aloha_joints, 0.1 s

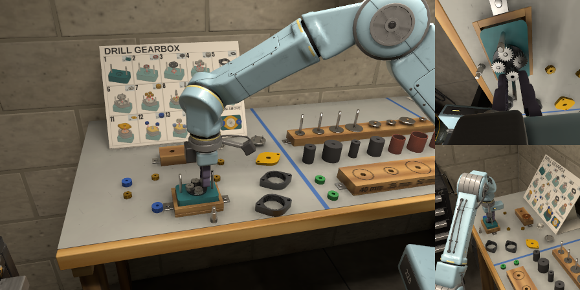R joints 18 41 14 84 -29 65 -43, 632 -101 69, 0 0 -100, 39 -92 0, 16. Torso joints 471. Base. Camera 505 486 506, 15 -85 -50, -98 -18 1
[0.320, 0.722, 0.239, 1.471, -0.502, 1.143, -0.743, 0.23, 0.471, 0.000, 0.000, 0.000]

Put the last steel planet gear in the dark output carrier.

[0.319, 0.726, 0.237, 1.477, -0.499, 1.129, -0.737, 0.00, 0.471, 0.000, 0.000, 0.000]
